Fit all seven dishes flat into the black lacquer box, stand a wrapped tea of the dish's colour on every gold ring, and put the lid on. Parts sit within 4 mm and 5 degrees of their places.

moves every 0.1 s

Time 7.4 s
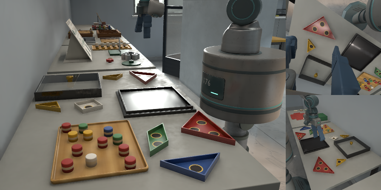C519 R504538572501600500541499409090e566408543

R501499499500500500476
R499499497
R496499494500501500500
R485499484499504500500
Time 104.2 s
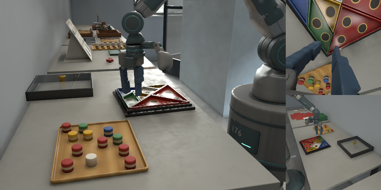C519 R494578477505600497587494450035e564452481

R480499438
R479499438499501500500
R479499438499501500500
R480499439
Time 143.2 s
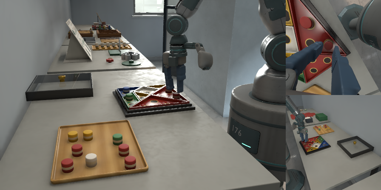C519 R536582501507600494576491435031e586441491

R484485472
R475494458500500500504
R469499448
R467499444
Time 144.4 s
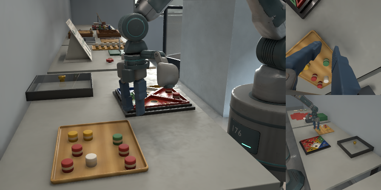C519 R496578433507600496575491435035e564454463

R468500448
R473500455
R482503469
R491507484
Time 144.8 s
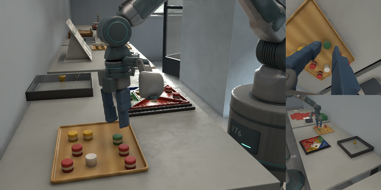C519 R487579417508600496576491435035e556463453

R496510495
R499510499
R500507500
hold
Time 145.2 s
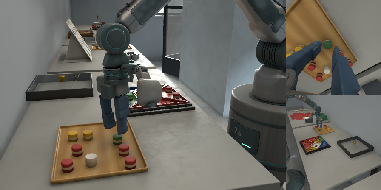C519 R486583416507600495576491435035e554466452

R501499501
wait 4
R501499501
hold
hold
hold
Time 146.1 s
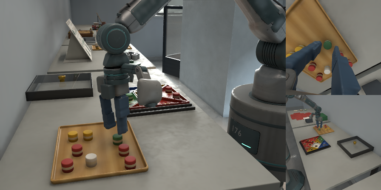C519 R486583416507600495576491435035e554466452

R501503501
R501507502
R500511502
R500512501
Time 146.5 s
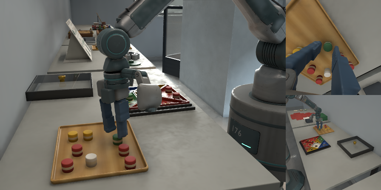C519 R486587417507600495576491435035e553467452

R501511500
R501508500
R501504501
R501501501
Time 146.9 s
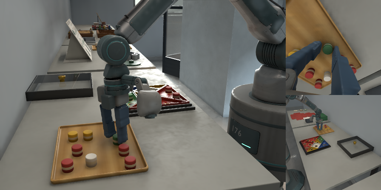C519 R486591417507600495576491435035e551469451

hold
hold
R501498500500500500486
hold
hold
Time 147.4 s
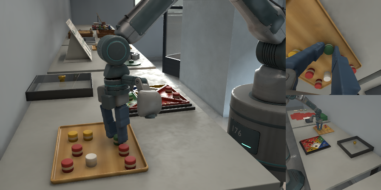C519 R486591417507600495576491435026e551469451

hold
hold
R500499500499500500494
hold
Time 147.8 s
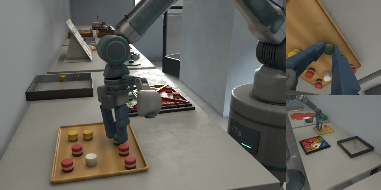C519 R486591416507600494575491435026e551469451

R501499501
hold
hold
hold
R501493500
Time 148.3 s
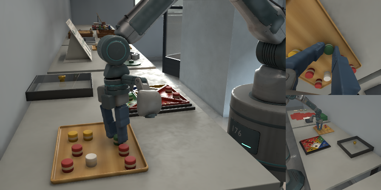C519 R486591417507600494576490435026e551469451

R501484501
R501470504
R502463511501499500500
R504469528501497500500
